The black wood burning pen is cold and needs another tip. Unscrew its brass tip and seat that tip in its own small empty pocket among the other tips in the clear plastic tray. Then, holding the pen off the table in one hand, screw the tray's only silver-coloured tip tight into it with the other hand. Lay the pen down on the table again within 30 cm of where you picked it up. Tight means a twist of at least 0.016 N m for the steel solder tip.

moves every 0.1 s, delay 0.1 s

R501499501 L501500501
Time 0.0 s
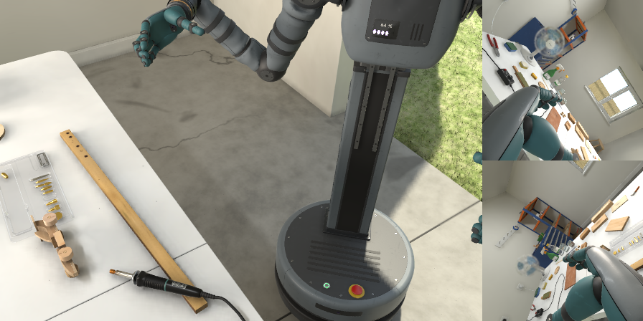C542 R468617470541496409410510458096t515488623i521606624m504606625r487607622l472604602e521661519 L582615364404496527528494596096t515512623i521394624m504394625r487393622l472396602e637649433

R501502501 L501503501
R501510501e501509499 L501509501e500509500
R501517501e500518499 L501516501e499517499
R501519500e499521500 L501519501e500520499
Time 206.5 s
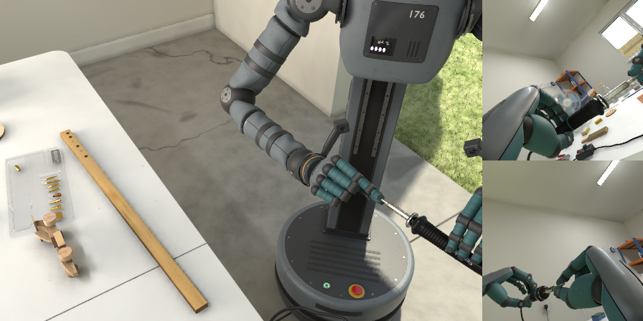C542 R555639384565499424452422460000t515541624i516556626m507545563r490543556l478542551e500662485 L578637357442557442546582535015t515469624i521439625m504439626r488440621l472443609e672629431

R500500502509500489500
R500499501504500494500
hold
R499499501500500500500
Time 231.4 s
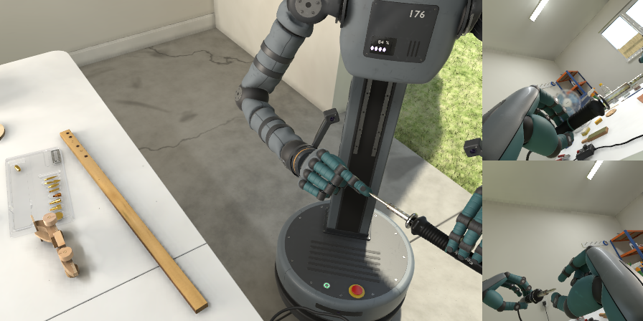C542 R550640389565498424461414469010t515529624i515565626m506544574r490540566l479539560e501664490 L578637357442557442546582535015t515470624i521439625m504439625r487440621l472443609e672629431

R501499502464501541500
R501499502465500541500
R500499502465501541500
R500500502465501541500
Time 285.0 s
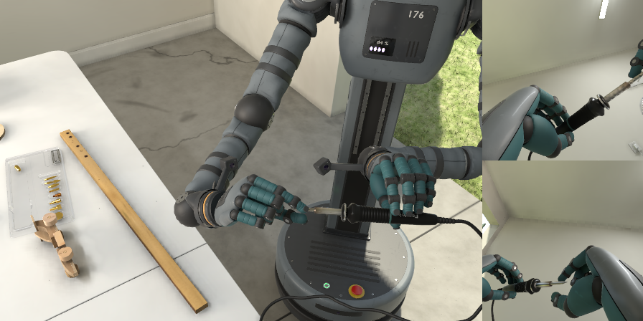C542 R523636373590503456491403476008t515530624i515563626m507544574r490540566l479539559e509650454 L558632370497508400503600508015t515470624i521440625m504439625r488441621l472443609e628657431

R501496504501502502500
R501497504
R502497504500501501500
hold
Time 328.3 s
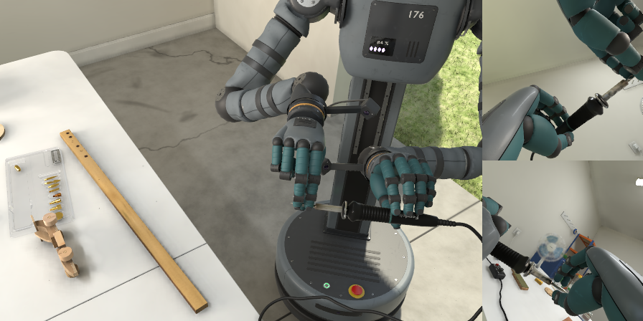C542 R525632375486567427486425435012t515533624i523559625m507560625r490540563l479540557e498655470 L558632370497508400503600508015t515470624i521439625m504439626r487442621l472443609e628658431

R501500500r500500502
hold
Rl500499501
R501500501
hold
Lt502481494r500504498
hold
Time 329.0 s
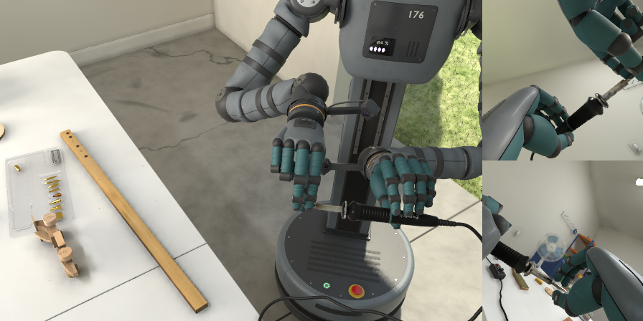C542 R525633375486567427486425435012t515533624i523560625m506560625r490540566l478539560e499655470 L558632370497508400503600508015t515470624i521439625m504439626r487442621l472443609e628658431

hold
R501499501
Rt500501501i500499501m500497500
Rt500503501i500497501m500495500
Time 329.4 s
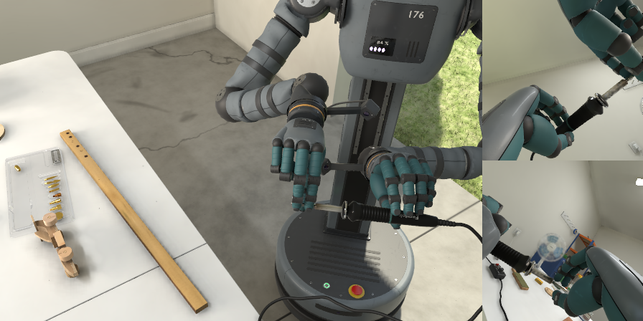C542 R525633375486567427486425435012t515533624i523560625m506560625r490540566l478539560e499655470 L558632370497508400503600508016t515470624i521439625m504439626r487443621l472443609e628658431

Rt500504500i500496500m500495500 Lr501502499
Rt500506500i500493500m500494500
Rt500506500i500494500m500494500
Rt500503500i500494500
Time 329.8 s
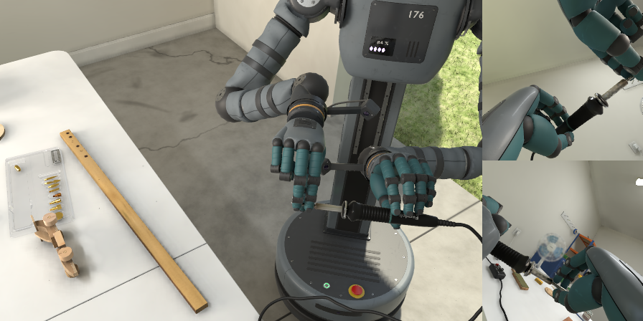C542 R525633375486567427486425435004t515537625i524556626m506555626r490540566l478539560e499655470 L558632370497508400503600508016t515470624i521439625m504439626r487443620l472443609e628658431

Rt501504498i500498499m500498498
Rt501509496i499498498m500497497r500500497l501501498
Rt501510496m500497497
Rt501510497i499497499m500495498r500500497l501501497
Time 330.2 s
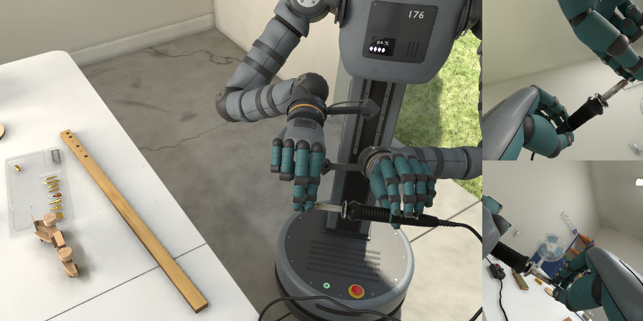C542 R525633375486567427486425435000t515539624i524553625m506553625r490540565l479539558e499655470 L558632370497508400503600508016t515470624i521439625m504439626r488443620l472443609e628658431

Ri499496499m499494498r500500497
Rt501508498r500500497l500500498 Lm501505498r500501500
Rt500505498i499496498r500500497l500500498
Rr500500497l500500498
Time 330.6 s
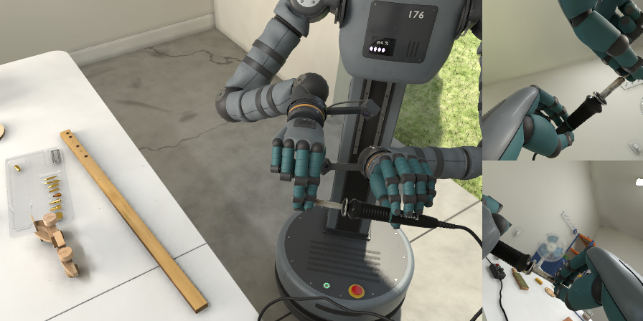C542 R525633375486567427486425435000t515542623i523552625m506550625r490540560l479540555e499655470 L558632370497508400503600508015t515470624i521439626m505439626r488443620l472443609e628658431

Rt500503499i500498499m500499499r500500499l500500499
Rt500501500i500501500m500501500r500500501l500500501
Rt500499500i500502500
Rt500498500i500502500m500502500
Rt500497500i500503500m500503500r500500501
Rt500497500i500503501m500503500
Rt500493500i500507500m500508500r500500502l500500502
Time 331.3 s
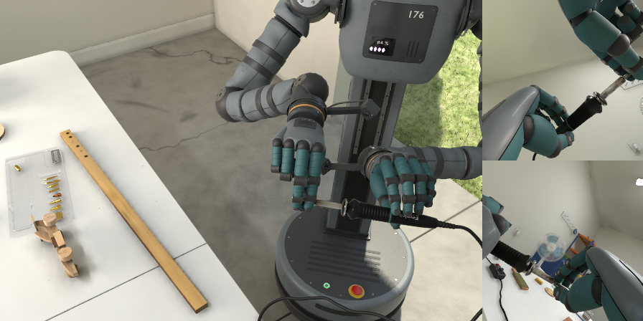C542 R525633375486567427486425435001t515538624i523555625m506553625r490540561l478540555e499655470 L558632370497509400503600508016t515470624i521439626m505439626r488443620l472443609e628658431

Rt500492500i500505500r500500502
Rt500495501m500506501r500500502
Rr500500502l500500502
R501499502t500501501r500500502e497497500
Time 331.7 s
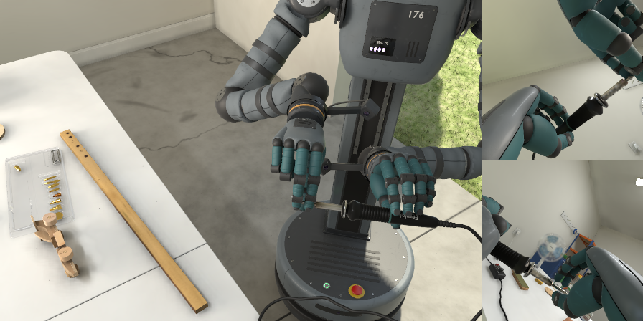C542 R525633375486567427486425435014t515531624i523560625m506560625r490540563l478540557e499655470 L558632370497509400503600508016t515470624i521439625m505439626r488443621l472443609e628658431

R502498503
Rt500501500r500501502
R501498502l501499501
hold
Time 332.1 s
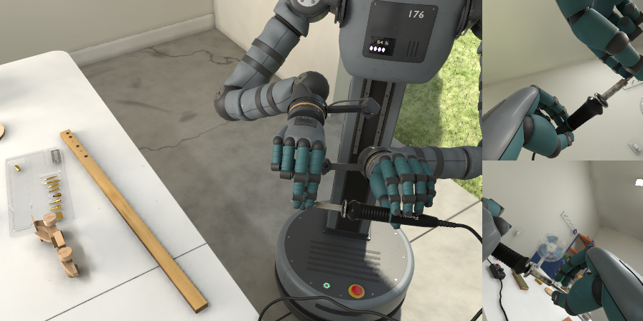C542 R525632376486567427486425435013t515533625i523560625m506561625r490540566l478540559e498654470 L558632370497508400503600508016t515470624i521439625m505439626r488443621l472443609e628657431

hold
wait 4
R502501502
R502502503
hold
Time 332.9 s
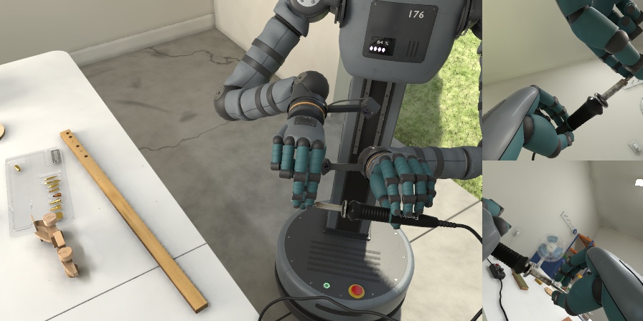C542 R525633376486567427486425435013t515533625i523560625m506561625r490541566l479539560e498655471 L558632370497508400503600508016t515470624i521439625m505439626r488443621l472443609e628657431

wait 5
R501499501 Lm500506497
hold
Rt500504500i501499501m501497500
R501499501t500506500i501496501m501495500
Ri500495500m500495500
Rt500506500i500493500m500494500
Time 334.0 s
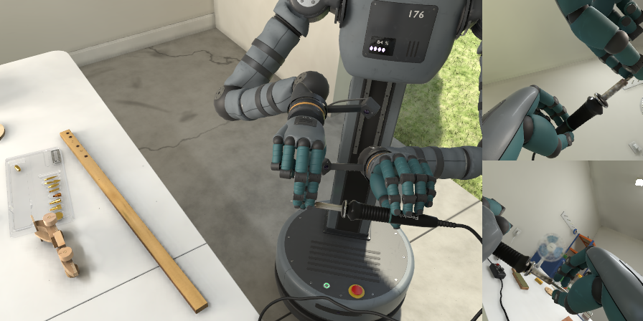C542 R525633376486567427486425435009t515535625i524560626m507558626r490541566l479539560e498655471 L558632370497508400503600508016t515470624i521439625m505439625r488443621l472443609e628657431

Rt500505500i500493500m500494500
Rt500502499i500498499m500499499
Rt501507497i499498498m499498498r500500498l500500499
Rt501511495i498497497m499497497r500500497l500500497
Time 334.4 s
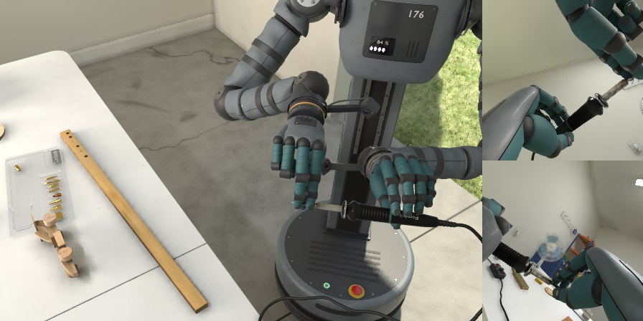C542 R525632376486567427486425435002t515537625i524554626m507555626r490541566l479539560e498655471 L558632370497508400503600508016t515470624i521439625m505439625r488443621l472443609e628657431

Rt501510496l501500497
Rt501509497i499495498m500496498r500500497
Rr500500497l501501497
hold
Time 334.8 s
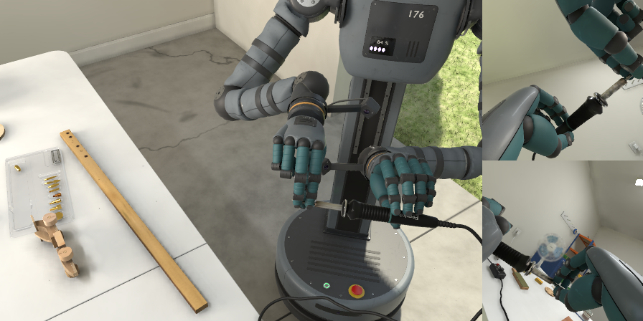C542 R525633376486567427486425435000t515539624i523555625m506555625r490540563l479539557e498655471 L558632370497508400503600508015t515470624i521439625m505439625r488443621l472443609e628657431

Ri499496499r500500497l500500498
R501499501501500500500t501511497i499495499m500495498r500500497l500500498
R501499500503500500500t502518493i498491497m499492496
R501498500507500499500t503522491i497489496m499489495r499501498l500501498
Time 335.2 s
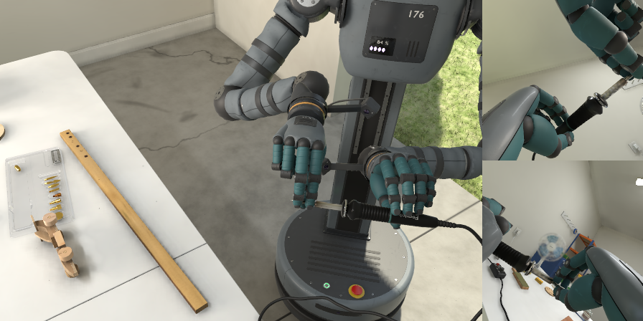C542 R525632376486568428486426434000t515540624i524555626m507555625r491540559l479540553e498654470 L558632370497508400503600508015t515470624i521439625m505439625r488443621l472443609e628657431

R501498500511500498500i497489495r499501498
R500497499514500497500
R500498499515500497500r500501498l500501499
R501498499515500497500t502517492
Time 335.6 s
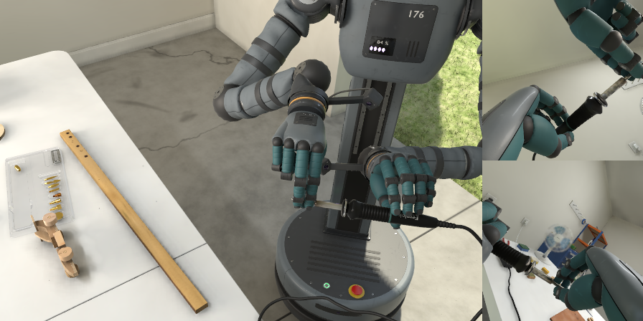C542 R525632376488578439484437424000t516545623i523552624m506550623r490541557l479540552e498650464 L558632370497509400503600508015t516470624i521439626m505440625r488443620l472443609e628657431

R501497499515500497500r500501499
R501497499515500497500r500502499
R501498499512500497500
R501498500509500498500
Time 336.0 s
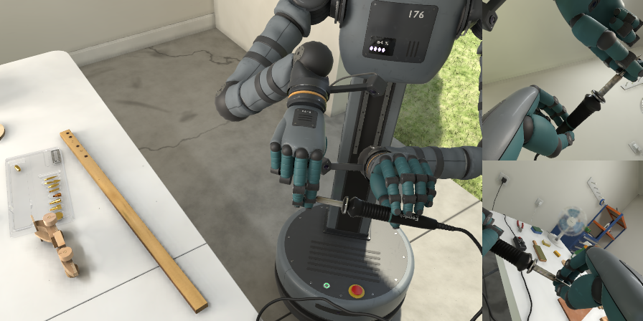C542 R525632376492591458481458411000t516546622i523552624m506550623r490542556l478541551e500643455 L558632370497509400503600508015t516470624i521439626m505440625r488444620l472443609e628657431

hold
hold
R501499501500500500500
hold
Rt501510496i499494498m500497498r500499502l500500501
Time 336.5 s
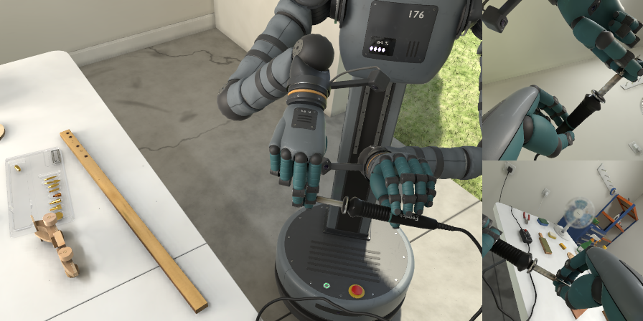C542 R525632376494594466480466408000t515546622i523552624m506550623r490543556l478541551e501640452 L558632370497509400503600508015t516469624i521439626m505440625r488444620l472443609e628658431

Rt501500500i500499500m500501500r500498505l500499504
Rt500492502i501505501m500506502r500499504l500499503
Rt500487502i501510501m500511502r500498506l501498505
Rt499488501r500499505l500500503
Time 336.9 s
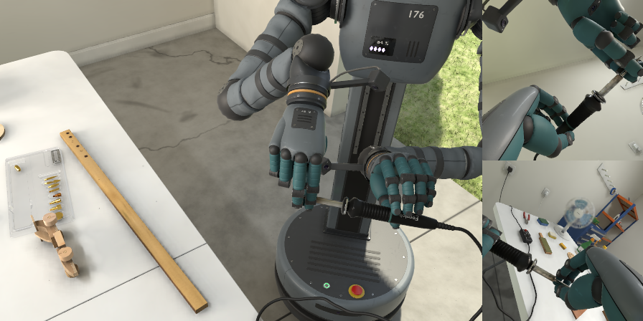C542 R525632376494594466481466408000t516542623i524555625m506554625r490542560l478540554e501640452 L558632370497509400503600508015t516470624i521439626m505440625r488444620l472443609e628658431

Rl500500503
Rl500500502
Rr500500502l501499502
hold
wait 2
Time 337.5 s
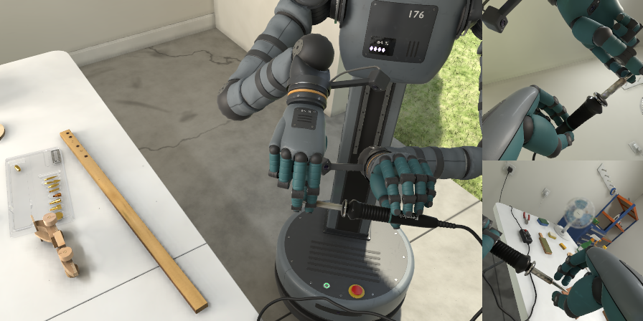C542 R525632376494594466481466408016t515532624i524563626m506562626r490541566l479539559e501640452 L558632370497508400503600508015t515470624i521439626m505439625r488443620l472443609e628657431

hold
R501499501i499498499m500498499
R501498502t501504499i499495498m500496498r500500499l500500499
Rt501500500i500498499m500499499r500499500l500500501
Rt501503500i500498500m500499500r500500499l500500499
Rt501505499i500498500m500498500r500500497l500500497
Rl501500497
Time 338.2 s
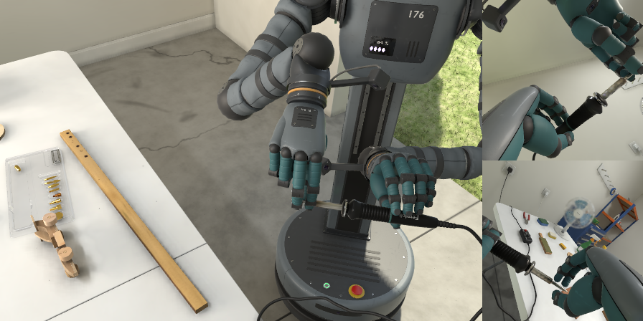C542 R525632376494594466481466408011t516534624i524559625m506560625r490540565l479539559e501640452 L558632370497508400503600508015t515470624i521439626m505439625r488443620l472443609e628657431

Rt499498501i500502501m500502501r500500501l500500502
Rl500500502
hold
Rl500500501
Rt500499500
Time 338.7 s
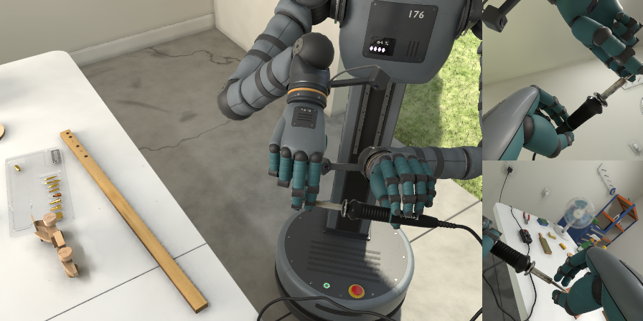C542 R525632376494594466481466408013t515533624i524560626m506561625r490540566l479539559e501640452 L558632370497508400503600508015t515470624i521439626m505439625r488443620l472443609e628657431

R501499501
R501498500
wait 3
Rt500505500i500494500m500495500 Lt501481494m499505498
hold
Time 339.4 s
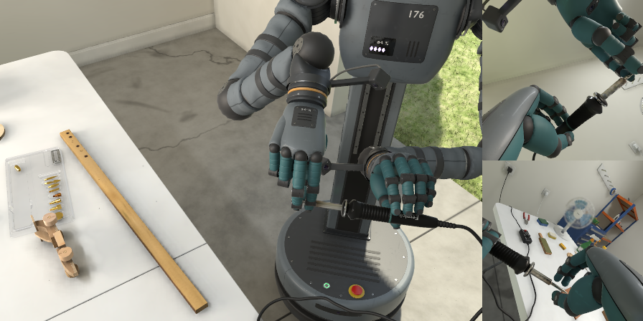C542 R525631376494594466481466408013t515533624i524560626m506561626r490540566l478539560e501640452 L558632370497508400503600508015t515470624i521439626m505439625r488443620l472443609e628657431

Rt500505500i500493500m500494500
Rt500505500i500494500m500494500
Rt500503500i500496500m500494500
Rt500503499i499497498m500499499
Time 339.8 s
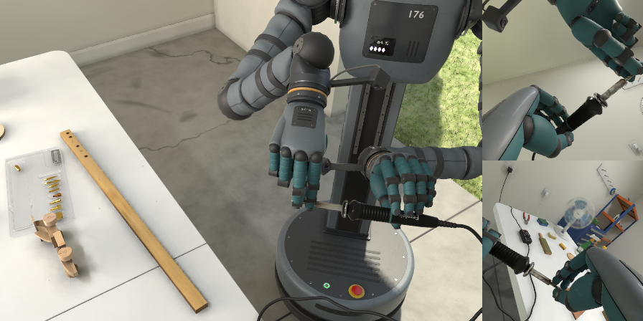C542 R525631376494594466481466408002t515537625i524554627m506554626r490540566l478539560e501640452 L558632370497508400503600508016t514470624i521439625m503439625r488443621l472443609e628657431

Rt501508497i499496498m500498498r500500498l500501498
Rt501510496i499496497m500498497r500500497l501500497
Rt501510497i499494498m500496498l501501497
Rr500500497l501501497
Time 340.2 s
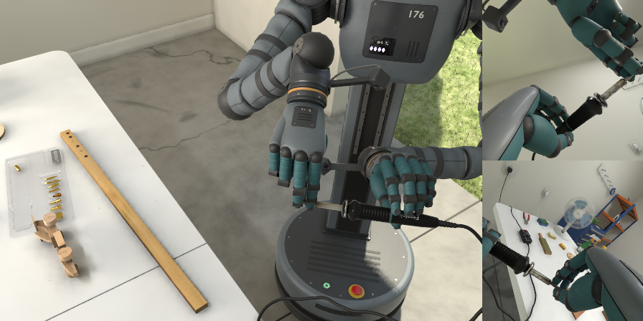C542 R525631376494594466480466408000t515538624i524553626m506554625r490540563l479539557e501640452 L558632370497508400503600508015t514470624i521439626m503439625r488443621l472443609e628657431

Rr500500497
Rl500500498
Rr500500497l500500498
hold
R501501501r500501497l500501498
hold
